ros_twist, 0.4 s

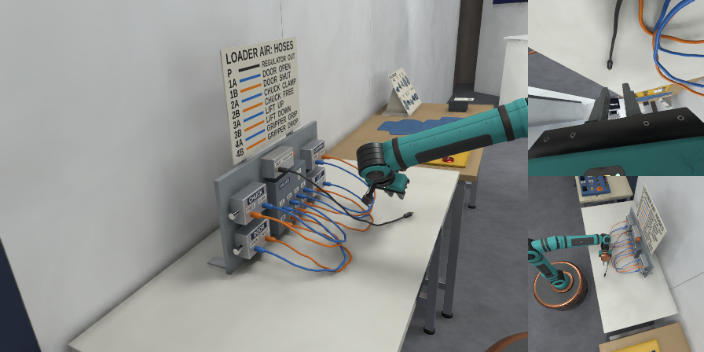R 583 39 109, 3 -71 -71, 100 3 1, 24. Camera 63 1135 650, 66 -66 -36, -73 -68 -8

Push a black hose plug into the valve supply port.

twist: {linear: {x: -0.021, y: -0.030, z: -0.016}, angular: {x: 0.00, y: 0.01, z: -0.18}}
gripper: {position: 0.024}
